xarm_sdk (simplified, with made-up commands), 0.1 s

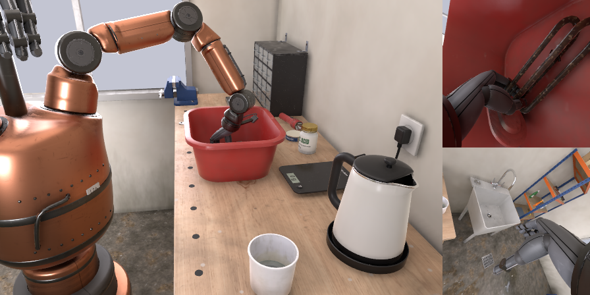R 476 -144 507, 0 0 -100, 97 -24 0, 81, tips 13 -10 103, 18 89 104, 3 90 105, -11 90 102. L 279 498 33, 23 -16 -96, 97 5 22, 6, tips 12 -28 103, 16 -47 104, 3 -46 103, -11 -44 101. Camera 915 -321 563, -56 71 -43, 79 62 -1
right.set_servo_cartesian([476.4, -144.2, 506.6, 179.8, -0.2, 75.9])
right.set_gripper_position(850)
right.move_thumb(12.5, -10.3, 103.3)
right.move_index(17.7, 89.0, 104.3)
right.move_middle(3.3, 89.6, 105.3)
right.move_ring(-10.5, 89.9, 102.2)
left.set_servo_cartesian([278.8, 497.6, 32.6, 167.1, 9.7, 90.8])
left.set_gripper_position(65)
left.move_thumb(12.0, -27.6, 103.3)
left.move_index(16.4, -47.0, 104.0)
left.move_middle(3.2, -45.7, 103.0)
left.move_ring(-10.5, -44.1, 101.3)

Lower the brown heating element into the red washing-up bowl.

right.set_servo_cartesian([476.6, -144.2, 506.6, 179.8, -0.2, 75.9])
left.set_servo_cartesian([278.8, 497.3, 35.3, 167.0, 9.7, 90.8])
left.set_gripper_position(98)
left.move_thumb(12.1, -25.5, 103.3)
left.move_index(17.0, -49.5, 104.0)
left.move_middle(3.2, -48.7, 103.0)
left.move_ring(-10.5, -47.2, 101.3)
